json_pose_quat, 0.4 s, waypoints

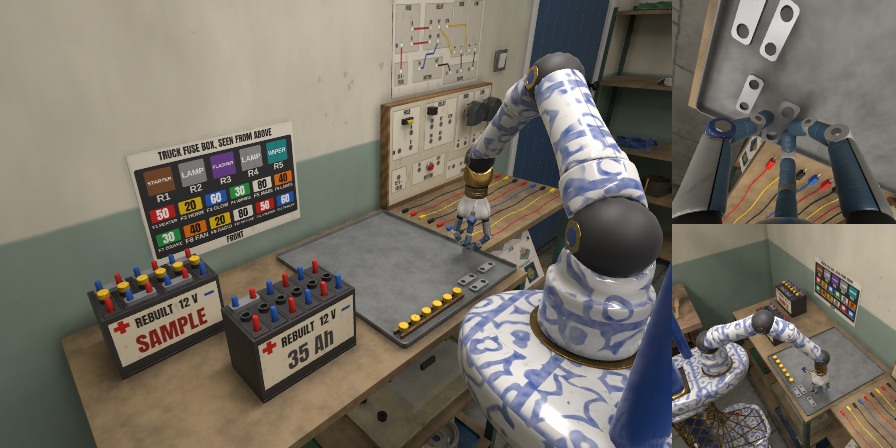R 480 -320 69, 0 0 -100, 100 1 0, 15, tips 0 -22 147, 6 10 143, -7 11 143. Base. Camera -104 615 666, 71 -55 -45, -63 -77 -4
{"arm": {"position": [0.480, -0.320, 0.069], "rotation": [0.000, 0.702, 0.712, 0.002], "gripper": 0.015, "thumb": [0.000, -0.022, 0.147], "index": [0.006, 0.010, 0.143], "middle": [-0.007, 0.011, 0.143]}, "base": [0.000, 0.000, 0.000]}

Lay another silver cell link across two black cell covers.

{"arm": {"position": [0.478, -0.233, 0.111], "rotation": [0.001, 0.702, 0.712, 0.006], "gripper": 0.000, "thumb": [0.000, -0.004, 0.139], "index": [-0.002, -0.001, 0.136], "middle": [0.001, -0.001, 0.136]}}
